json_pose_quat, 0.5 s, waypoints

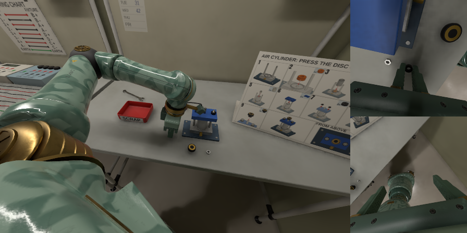R 464 -227 263, 0 0 -100, 0 -100 0, 110. L 391 264 23, -8 12 -99, -85 -53 0, 16. Base. Head 42 44. Camera 182 55 396, 54 48 -69, 67 -75 0
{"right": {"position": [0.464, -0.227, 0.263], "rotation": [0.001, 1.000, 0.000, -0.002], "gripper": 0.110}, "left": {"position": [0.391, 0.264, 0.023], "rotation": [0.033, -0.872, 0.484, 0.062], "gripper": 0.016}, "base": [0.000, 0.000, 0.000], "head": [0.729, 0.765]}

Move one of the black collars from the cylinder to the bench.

{"left": {"position": [0.391, 0.262, 0.010], "rotation": [0.060, -0.867, 0.481, 0.115], "gripper": 0.000}}
